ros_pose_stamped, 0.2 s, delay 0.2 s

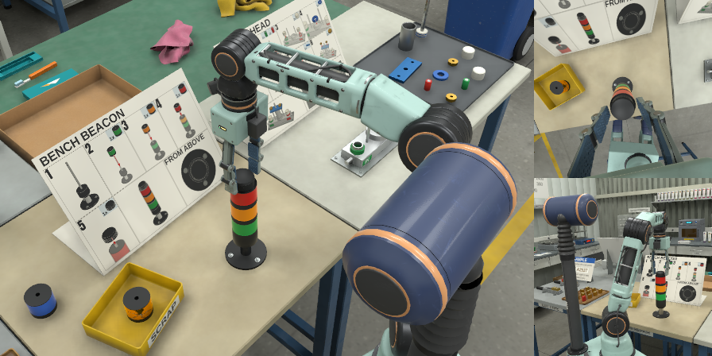R 447 127 255, 0 -1 -100, 36 -93 1, 60. Base. Camera -315 522 1100, 61 -36 -71, -51 -86 0
pose: {position: {x: 0.4467, y: 0.1273, z: 0.2555}, orientation: {x: 0.983, y: 0.183, z: 0.001, w: 0.003}}
gripper: {position: 0.0601}
base: {forward: 0.0000, left: 0.0000, turn_left: 0.000}

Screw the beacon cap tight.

pose: {position: {x: 0.4467, y: 0.1273, z: 0.2554}, orientation: {x: 0.983, y: 0.183, z: 0.001, w: 0.003}}
gripper: {position: 0.0371}
base: {forward: -0.0001, left: -0.0001, turn_left: 0.000}
